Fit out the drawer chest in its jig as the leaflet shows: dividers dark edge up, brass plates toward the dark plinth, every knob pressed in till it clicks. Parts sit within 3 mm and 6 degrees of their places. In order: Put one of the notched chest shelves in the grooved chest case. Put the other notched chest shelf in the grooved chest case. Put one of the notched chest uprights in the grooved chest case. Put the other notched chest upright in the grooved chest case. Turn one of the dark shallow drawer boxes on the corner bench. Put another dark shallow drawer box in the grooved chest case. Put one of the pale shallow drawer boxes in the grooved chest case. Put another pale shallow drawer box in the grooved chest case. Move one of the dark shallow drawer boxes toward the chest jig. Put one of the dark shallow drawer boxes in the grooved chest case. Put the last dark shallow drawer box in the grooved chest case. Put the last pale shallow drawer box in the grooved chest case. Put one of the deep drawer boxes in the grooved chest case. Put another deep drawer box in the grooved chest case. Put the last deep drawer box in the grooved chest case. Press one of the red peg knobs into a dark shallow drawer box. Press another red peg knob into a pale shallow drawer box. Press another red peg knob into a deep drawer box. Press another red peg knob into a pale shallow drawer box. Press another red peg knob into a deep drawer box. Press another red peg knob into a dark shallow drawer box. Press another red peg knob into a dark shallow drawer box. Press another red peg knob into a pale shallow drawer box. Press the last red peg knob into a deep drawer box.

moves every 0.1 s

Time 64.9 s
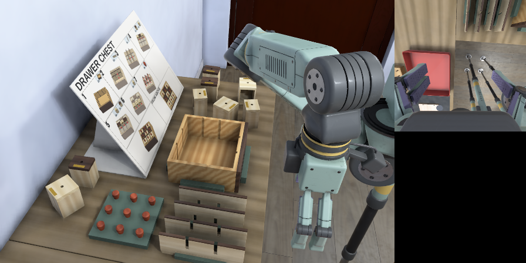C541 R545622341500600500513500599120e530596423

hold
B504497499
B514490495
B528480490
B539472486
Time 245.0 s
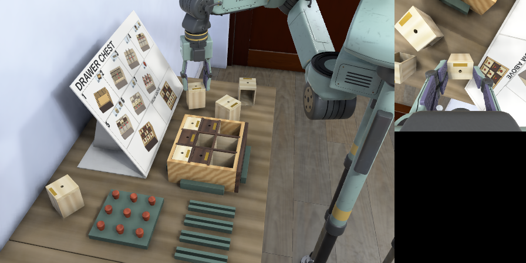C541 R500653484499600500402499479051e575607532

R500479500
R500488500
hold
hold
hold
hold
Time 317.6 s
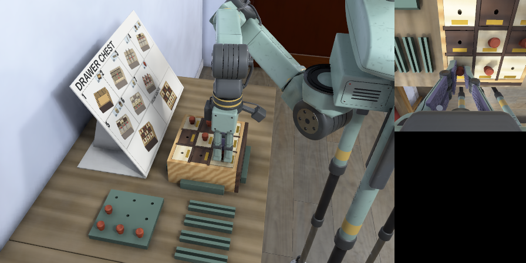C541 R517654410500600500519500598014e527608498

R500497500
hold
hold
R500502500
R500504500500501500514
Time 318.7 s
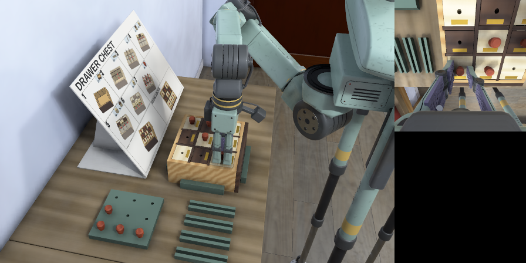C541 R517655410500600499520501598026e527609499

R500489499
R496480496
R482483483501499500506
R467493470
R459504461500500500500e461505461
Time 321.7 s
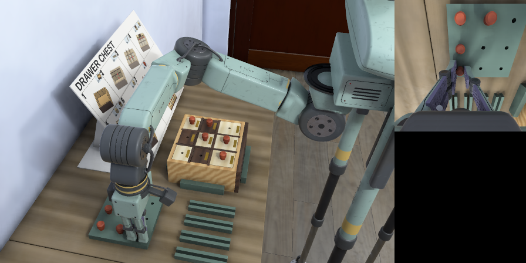C541 R471670365500600499520501598015e496618452

hold
hold
hold
hold
R500498500
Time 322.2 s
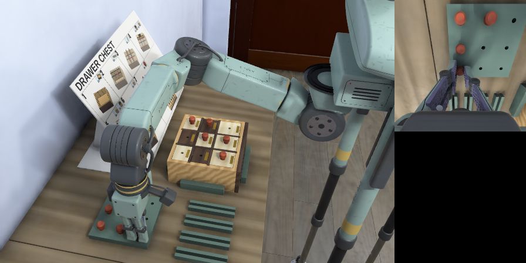C541 R471670365500600500520500598014e496618452

R500489500
R500478500
R500475500
R500480500
R500488500
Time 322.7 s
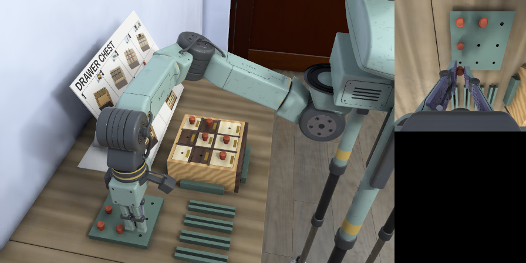C541 R471661365500600499520501598014e497614451

hold
hold
hold
R503498510
R508495521
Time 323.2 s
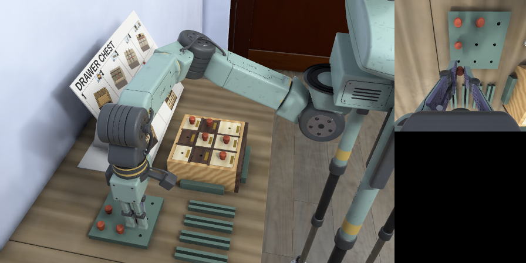C541 R472660368500600500520500598014e498613452

R514490536
R518487546
R520486554
R521486555
R522487556
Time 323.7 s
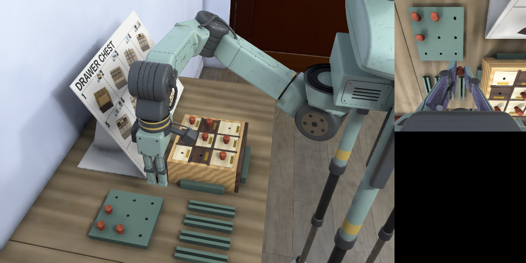C541 R481653392499600499520501598014e507611475

R522488556
R522492558
R522496557e537506545
R521500554
R519501549
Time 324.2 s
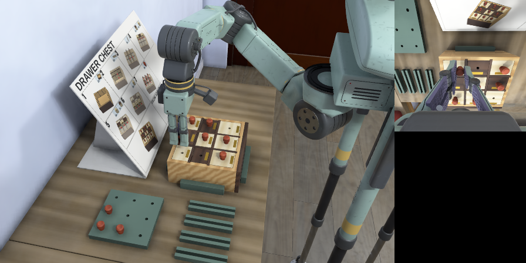C541 R492650421499600499520501598014e525614500

R514504535501500499500e531503525
R508506521e526491514
R503505509e515490505
hold
hold
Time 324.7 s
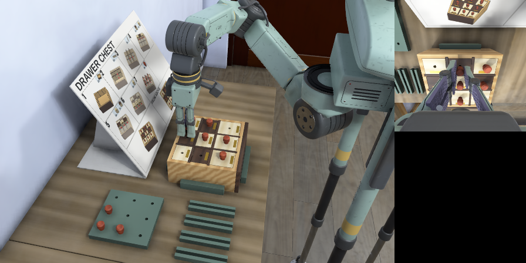C541 R495652429500600500520500598014e535613507

hold
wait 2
R500504500
R501507500
R500509500
R500508500
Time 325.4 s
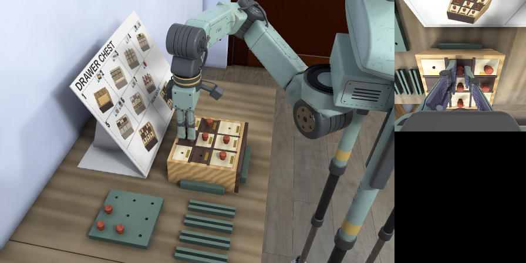C541 R495654429500600500520500598014e535614508

R500505500
hold
R500500500
R500496500
hold
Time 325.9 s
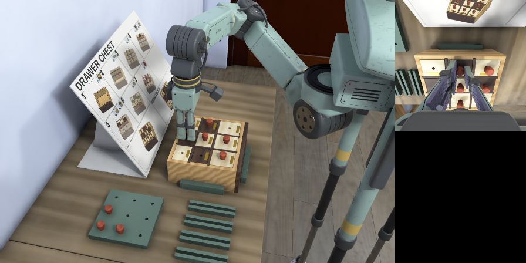C541 R495655429500600500520500598014e535614508

R500497501
hold
hold
hold
R500503499
R500505500500500500514
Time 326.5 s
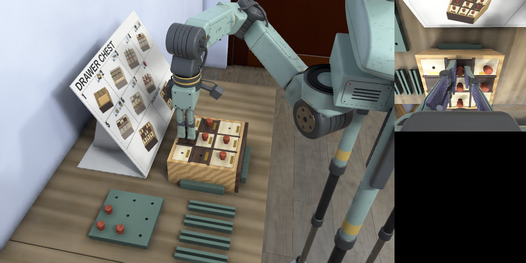C541 R495654429500600500520500598014e535614508

R500504500500500500512
hold
hold
R500498500
R499489499
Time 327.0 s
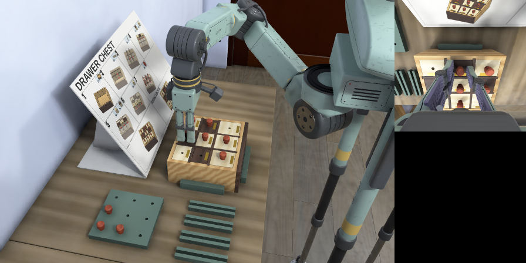C541 R495655429500600500520500598026e535615508

R496480496
R483483481
R469492466500500500506
R460503457
R459510455
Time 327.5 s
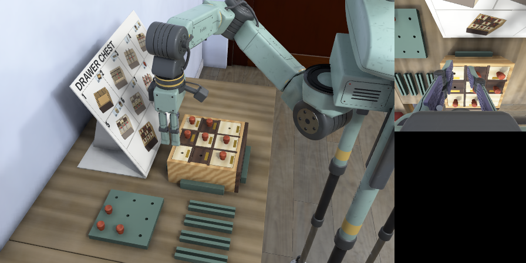C541 R484649417501600500520500598032e523609496

R459515454500500501497
R459517455
R458517455
R458517455
R460517457
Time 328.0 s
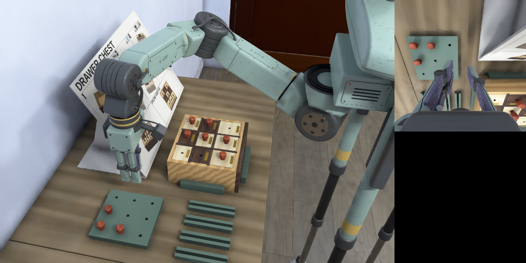C541 R463657394501600500520500598029e505612472

R465515461
R473511471
R482507481
R492504492
R497502497
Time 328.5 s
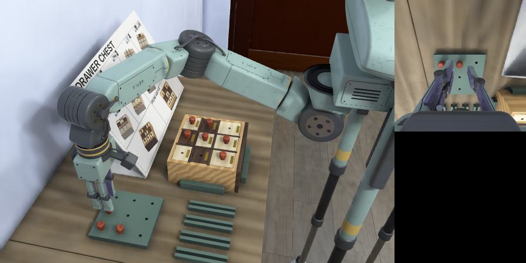C541 R451662381500600500520500598029e498615456

hold
R500500500
R501501500
R500509500
R500518500
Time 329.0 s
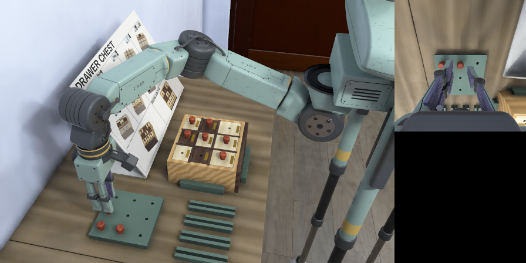C541 R451663380500600500520500598029e498616457

R500520500
R500516500
R500509500
R500504500
hold
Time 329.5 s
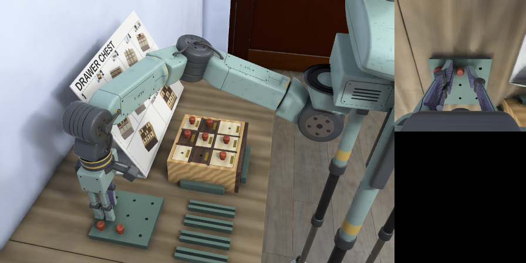C541 R451670380500600500520500598029e497619458

R500500500500500500478
hold
hold
hold
hold
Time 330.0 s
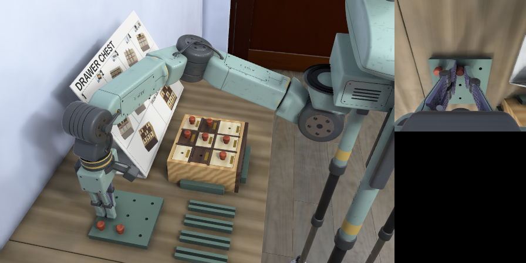C541 R451670380500600500520500598015e497619458

hold
hold
hold
R500494500
R500483500
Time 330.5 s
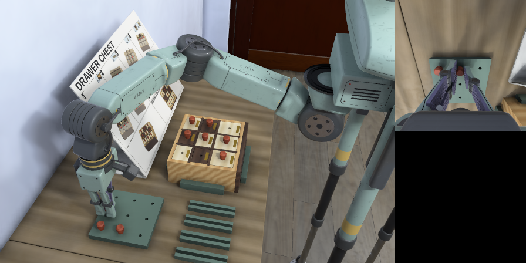C541 R451669380500600500520500598014e497619458

R500476500
R500476500e504486496
R500483500
hold
hold
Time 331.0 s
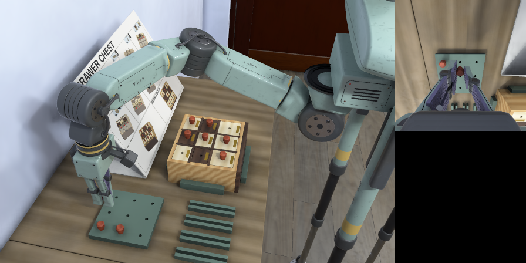C541 R451660380500600500520500598014e498614456

hold
R510497506
R522494513
R537489522
R547486528
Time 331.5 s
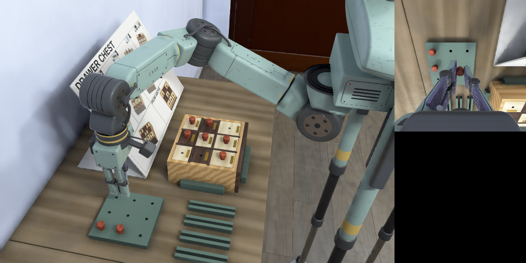C541 R462657387498600500520501598014e502611464

R553484532
R556484534
R556486533
R557489533
R555494532
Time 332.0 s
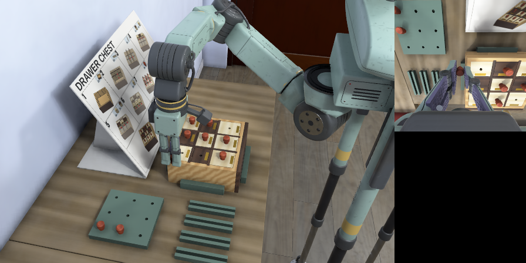C541 R490650404498600500520501598014e517607487

R550499530
R537503522
R522506513e513503514
R509505506e506501506
R503502502e502500502
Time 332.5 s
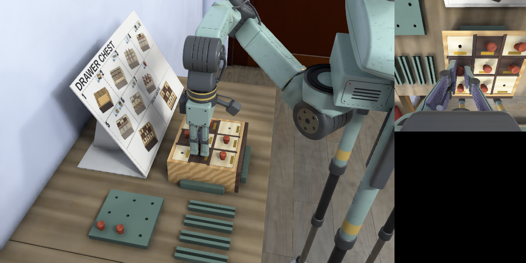C541 R504652412499600500520500598014e527608498

R501500500500499499500
hold
hold
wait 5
R500503500
R500507500
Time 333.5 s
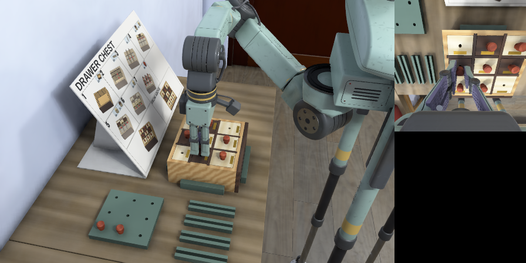C541 R504652412500600500519500598014e526608498

R500509500
R500508500500501501500
R500505500
R500503500500500500500
R500499500
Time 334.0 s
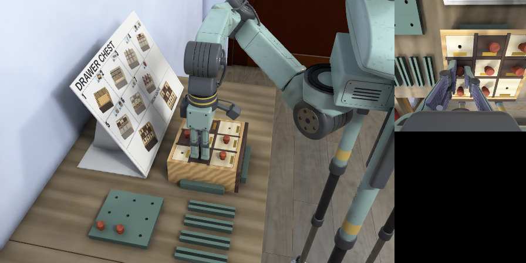C541 R504655412499600500520500598014e526609499

R500496500
R500495500
hold
hold
hold
R500503500
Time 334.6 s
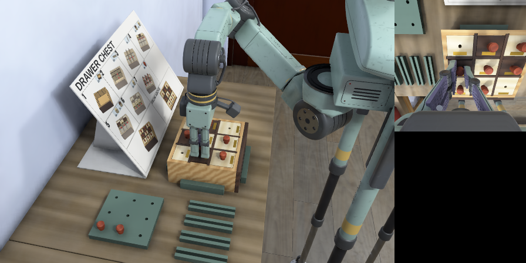C541 R504654412500600500519500598014e526609498

R500505500500500500514
R500504500500500500512
hold
hold
R500498500
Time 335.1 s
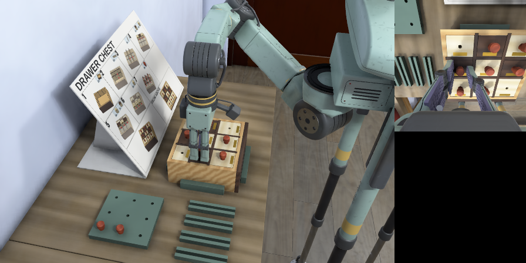C541 R504655412500600500520500598026e526609498

R499489500
R496481497
R484483484
R470493469500500500506
R461504460
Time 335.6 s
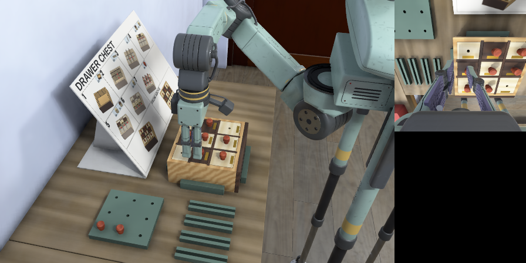C541 R498649406500600500520500598027e521606491

R458511457e460511457
R458515458500500500497e462516457
R457517457e467514456
R457517457
R459516458
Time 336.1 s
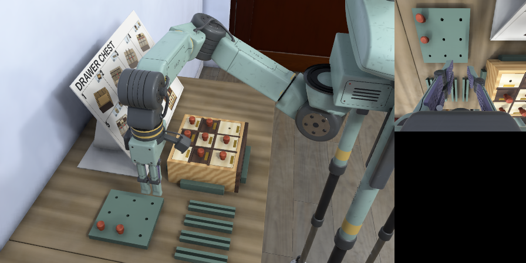C541 R476656384501600501520499598029e503611468

R461516461
R465514465
R474511473
R483507483
R492504492
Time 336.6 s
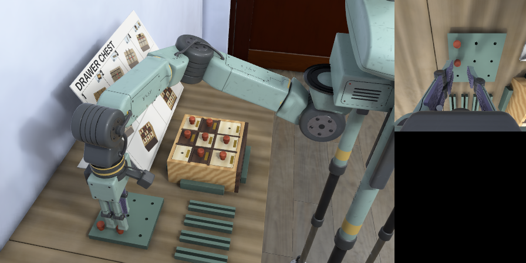C541 R460662368501600501520499598029e496615449

hold
hold
hold
R499509500
R499518500
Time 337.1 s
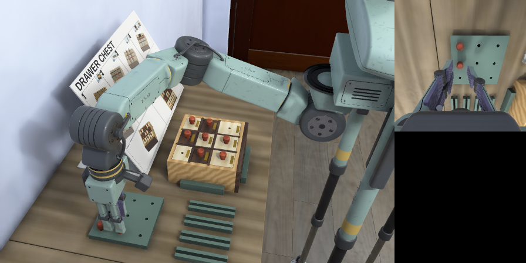C541 R460663367500600500520500598029e496616449

R500521500
R500516500
R500509500
hold
hold
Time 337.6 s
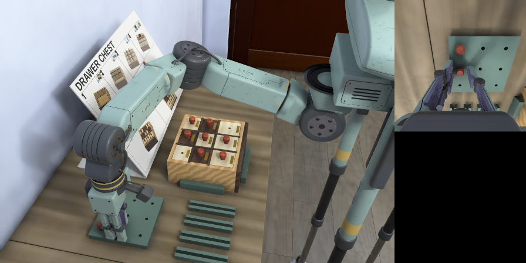C541 R460670367500600500520500598029e495619450

R500500500499500500479
hold
R500500500500500500500
hold
hold
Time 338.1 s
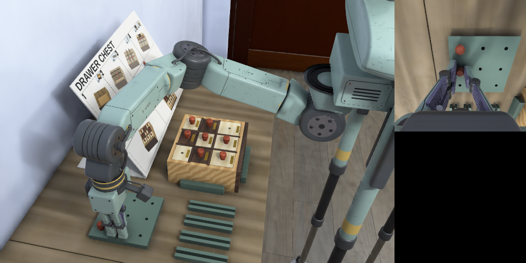C541 R460670367500600500520500598015e495619450

hold
hold
hold
R500498500
R500488500
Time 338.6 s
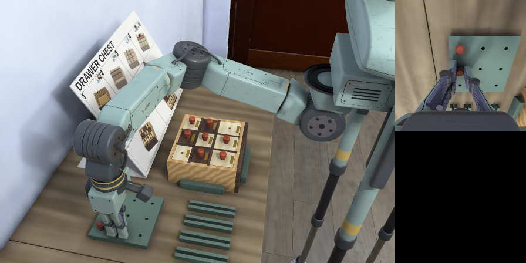C541 R460670367500600500520500598014e495619450

R501478500
R501475500
R500480500
R499489500
hold
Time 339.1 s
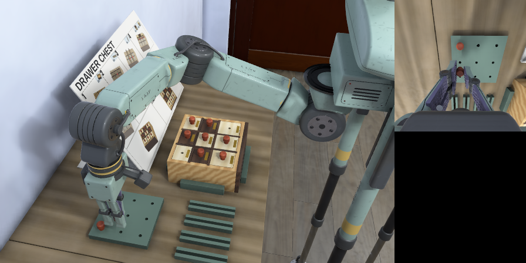C541 R460660367500600500520500598014e496615449

R500500500
hold
R501500502
R506497509
R513494519
R522490532
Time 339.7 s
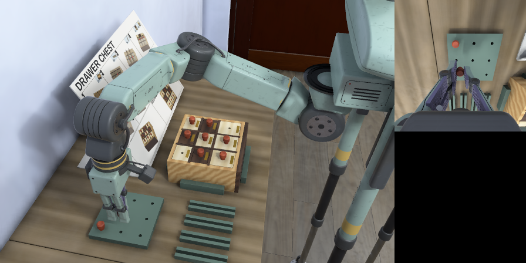C541 R462659371500600500520500598014e498614453

R529488542
R533486547
R535485550
R536486552
R535488551
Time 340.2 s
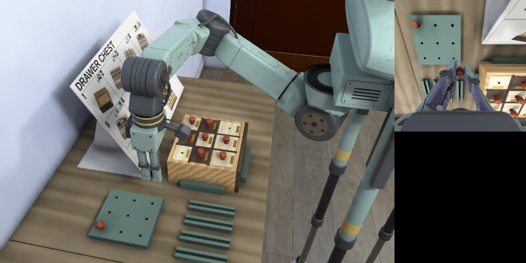C541 R479652395499600499520501598014e509610479

R533492549
R531497545
R522502532
R513506519
R506505508
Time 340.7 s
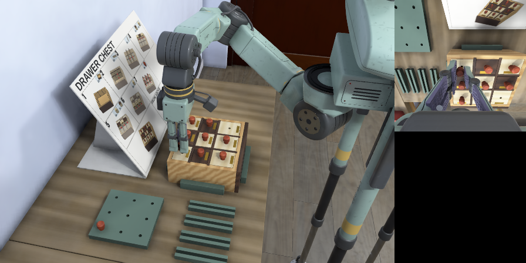C541 R492651414500600499520501598014e522613497

hold
hold
hold
R500504499e502498501
R500507499
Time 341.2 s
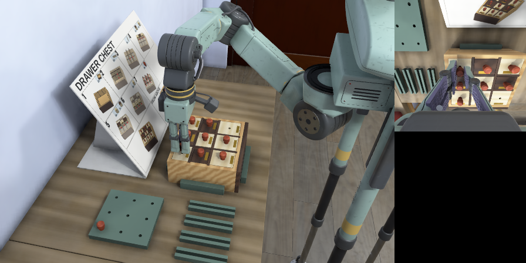C541 R492653415500600500520500598014e522613497

R500509500
R499509500
hold
hold
R500499500
R500496500
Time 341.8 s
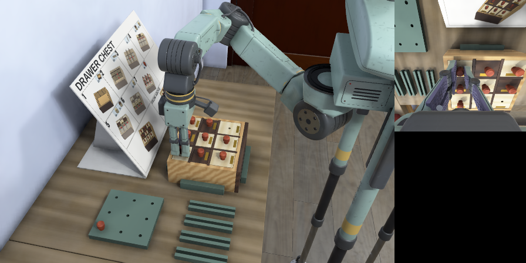C541 R492655415500600500520500598014e522614497

R500495500
hold
hold
hold
R500502500
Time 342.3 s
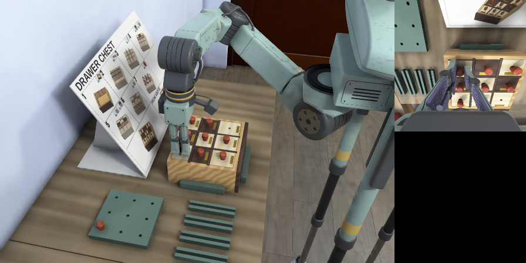C541 R492654415500600500520500598014e522613497

R500505500500500500514
R500504500500500500511
hold
hold
R500498500
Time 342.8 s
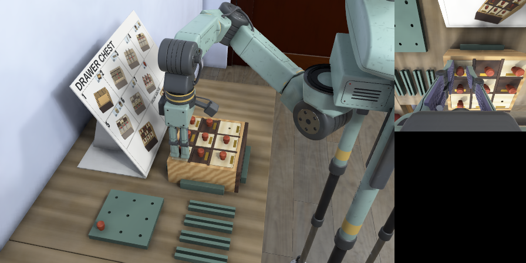C541 R492655415500600500520500598026e522614497

R500490500
R497481497500500500503
R484483483
R470492469
R460504459
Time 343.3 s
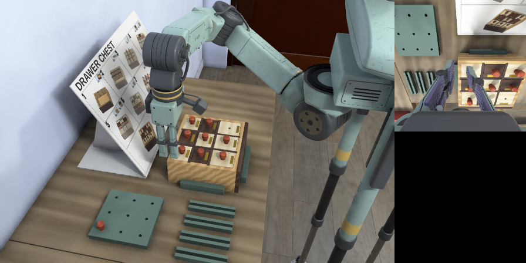C541 R484649406501600500520500598025e517610490

R458511457
R459515458
R459516458
R459517457
R459517458
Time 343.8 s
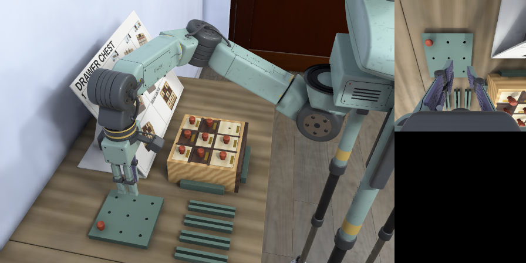C541 R463656384501600500520499598028e502613466

R461516460
R465515464
R474511473
R483507483
R491504492
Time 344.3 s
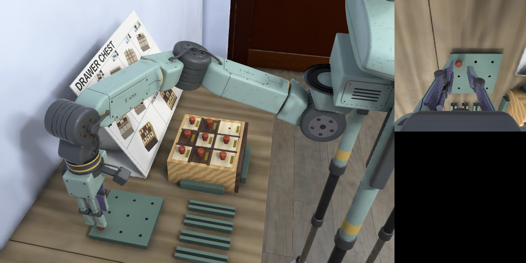C541 R449662370501600500520500598029e495617446

hold
hold
hold
R500509500
R500518500
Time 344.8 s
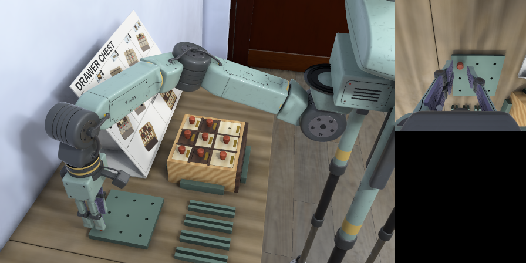C541 R449664369500600500520500598029e495618446

R500521500
R500516499
R500510500
hold
R500500500
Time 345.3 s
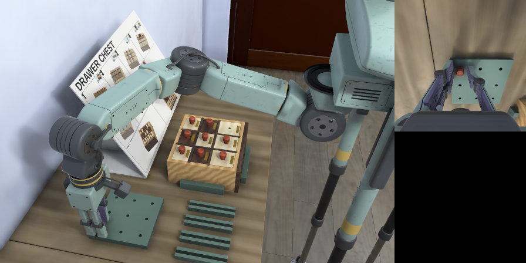C541 R449670369500600500520500598028e494621447

R500499499500500501479
hold
R500500500500500500500
hold
hold
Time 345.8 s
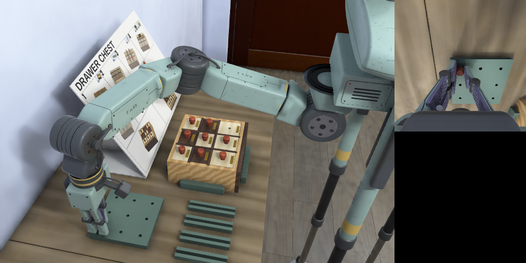C541 R449670369500600500520500598015e494621447

hold
hold
hold
R500498500
R500489500
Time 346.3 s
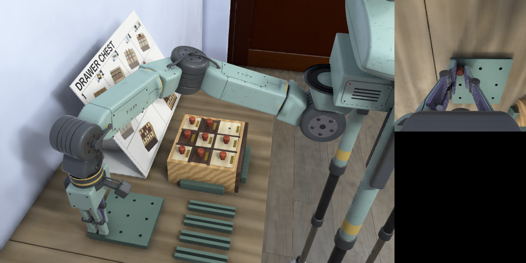C541 R449670369500600500520500598014e494621447

R500479500
R501476500
R500479500
R500487500
R500496500
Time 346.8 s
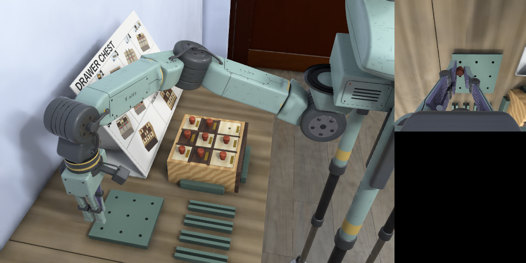C541 R449660369500600500520500598014e495616445

hold
hold
R509497508
R519494518
R532488530
R540485537
